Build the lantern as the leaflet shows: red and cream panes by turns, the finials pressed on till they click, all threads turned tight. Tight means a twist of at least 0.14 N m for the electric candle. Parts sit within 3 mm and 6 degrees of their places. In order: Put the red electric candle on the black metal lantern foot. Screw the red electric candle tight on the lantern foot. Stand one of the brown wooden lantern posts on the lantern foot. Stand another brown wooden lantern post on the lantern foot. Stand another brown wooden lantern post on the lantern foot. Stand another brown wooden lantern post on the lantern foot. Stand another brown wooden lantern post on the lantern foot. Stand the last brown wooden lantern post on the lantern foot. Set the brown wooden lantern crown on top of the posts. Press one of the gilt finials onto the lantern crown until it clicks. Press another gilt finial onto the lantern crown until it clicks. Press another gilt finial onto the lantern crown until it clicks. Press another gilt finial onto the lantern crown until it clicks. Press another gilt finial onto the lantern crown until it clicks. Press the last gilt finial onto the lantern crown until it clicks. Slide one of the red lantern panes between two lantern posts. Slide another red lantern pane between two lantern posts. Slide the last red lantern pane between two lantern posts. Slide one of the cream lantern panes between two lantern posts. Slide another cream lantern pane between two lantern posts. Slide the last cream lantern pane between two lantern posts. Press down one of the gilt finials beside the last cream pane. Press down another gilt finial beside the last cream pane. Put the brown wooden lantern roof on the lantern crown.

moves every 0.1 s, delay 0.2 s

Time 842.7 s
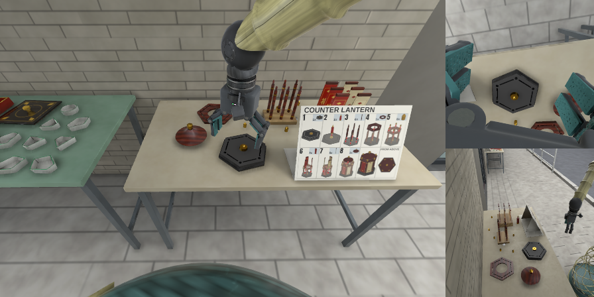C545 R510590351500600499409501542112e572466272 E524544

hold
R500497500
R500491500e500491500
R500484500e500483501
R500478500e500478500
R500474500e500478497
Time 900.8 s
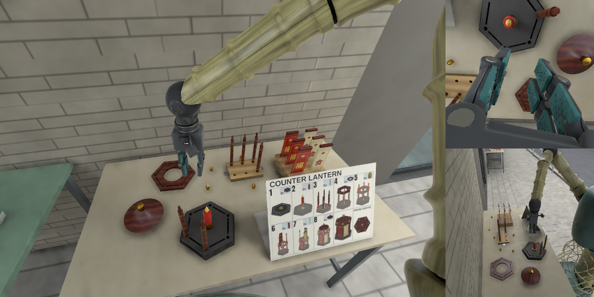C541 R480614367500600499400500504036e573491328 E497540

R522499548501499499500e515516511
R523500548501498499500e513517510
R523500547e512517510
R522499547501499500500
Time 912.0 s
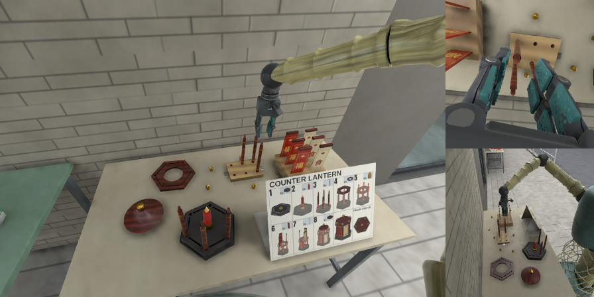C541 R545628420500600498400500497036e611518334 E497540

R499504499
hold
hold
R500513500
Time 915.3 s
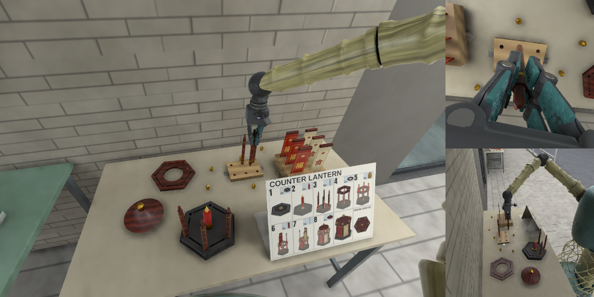C541 R527627406500600499400500497011e604511334 E497540

R458498468e478487501
R459498468e476488501
R460499467e475488501
R459498467e473488501
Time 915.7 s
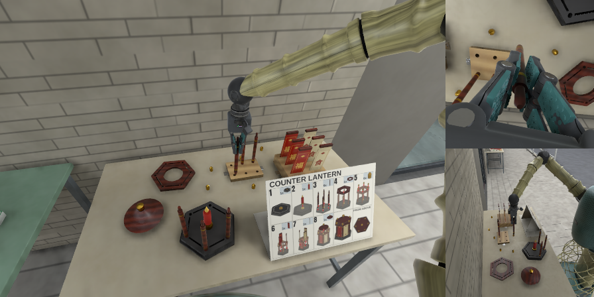C541 R509626392500600499400500497011e594505334 E497540

R458498467e471488501
R459499467e470490500
R460498468e469490500
R460498468e468490499
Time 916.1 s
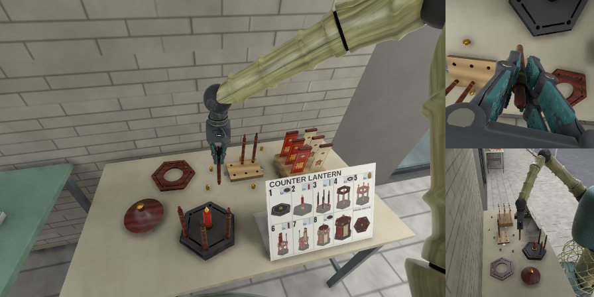C541 R493625379500600500400500497011e580499334 E497540

R460499469e467492499
R463506471e467496501
R468514475e468500504
R476525481e470506508
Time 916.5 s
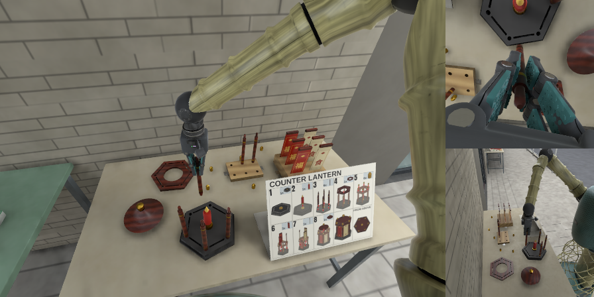C541 R473627365501600500400501497011e565496334 E497540

R483532487e472511510
R491530493e480512509
R497523497e488510507
R500512499e495505504
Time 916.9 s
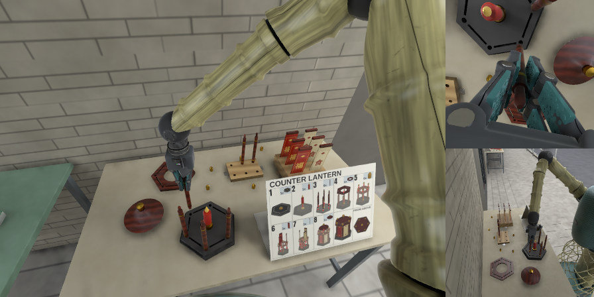C541 R467638360501600499400501497011e553499338 E497540

Re499501501
hold
hold
R501507500
R501515500
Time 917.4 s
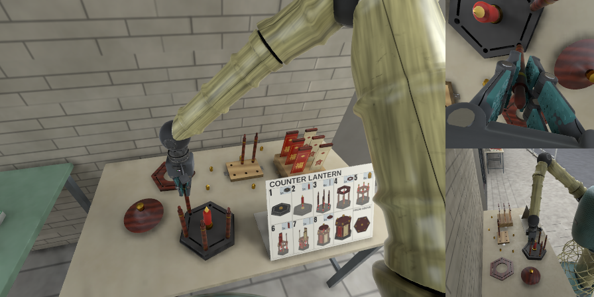C541 R467641360500600499400500497011e551501339 E497540

R500517500
R500514500e494507505
R500508499e498505504
hold
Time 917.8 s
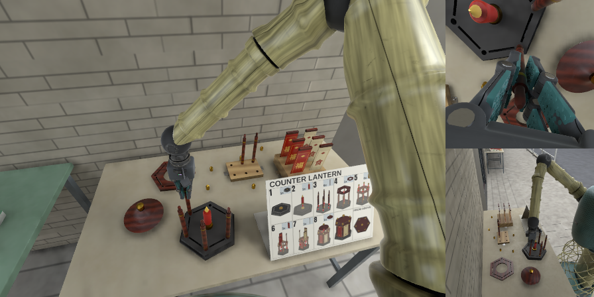C541 R467647360500600499400500497011e548504341 E497540

hold
hold
R500501500
R501500500500500500521
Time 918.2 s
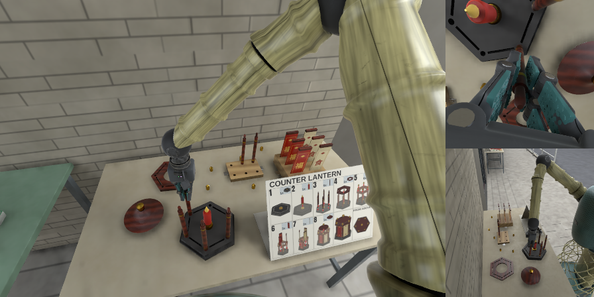C541 R467648360500600500400500497011e548504341 E497540

hold
R500500500
hold
hold
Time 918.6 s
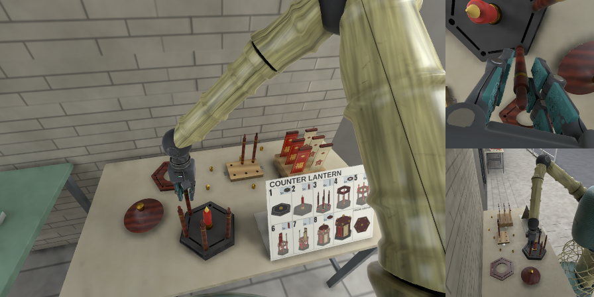C541 R467648360500600500400500497032e548504341 E497540

hold
hold
hold
R500484500
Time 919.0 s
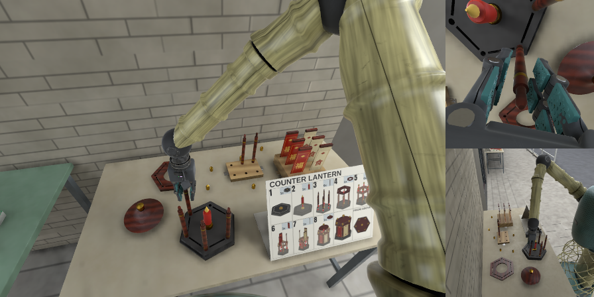C541 R467648360500600500400500497032e548504341 E497540

R500466500e516485489
R500454499e521481486
R501450500e522481484
R504452506e524483485
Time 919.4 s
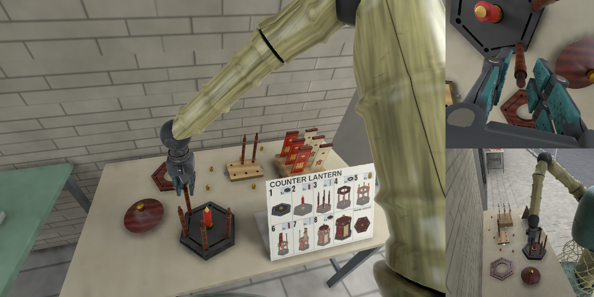C541 R467635360500600500400500497032e554498337 E497540

R509458513500500500504e526489489
R516469521e526496494
R523479529e527502498
R528489536e527508503
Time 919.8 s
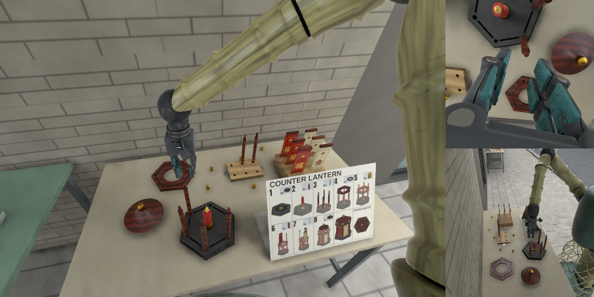C541 R471617365500600500400500497036e566493332 E497540

R530497540e525512506
R532499542e523514507
R532499542e522514506
R533499542e520514506
